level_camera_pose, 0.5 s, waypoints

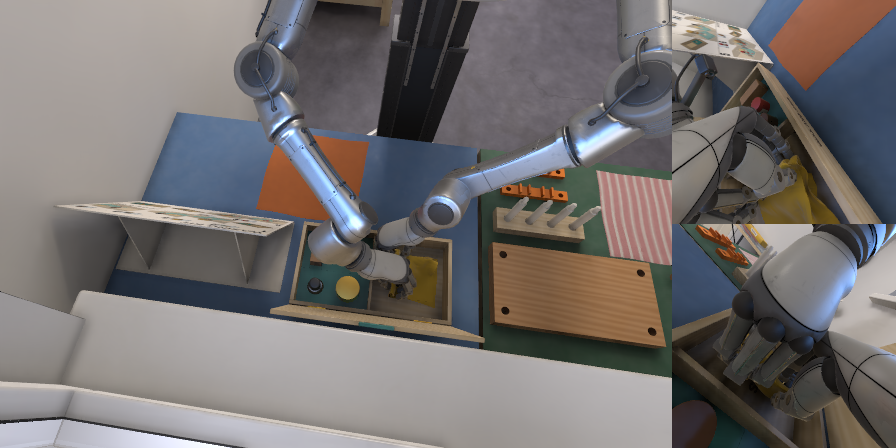R 142 883 245, 19 95 -24, 97 -22 -9, 9, tips 16 37 134, 25 60 137, 7 64 136, -11 63 133. L 153 881 321, 19 95 -24, 97 -21 -8, 12, tips 16 -37 134, 25 -65 136, 7 -64 136, -11 -61 132. Base. Camera 926, 0 91 42, 100 -1 0
R535721311519595476597478491009t500500500i500500500m500500500r500500500 L538720330519595476597479492012t500500500i500500500m500500500r500500500 B500500500

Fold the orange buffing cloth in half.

R536709312496598479599501486044t497484499i500521498m500517500r500518499 L539709331496598478599501486044t497517500i500484500m500483500r500480499
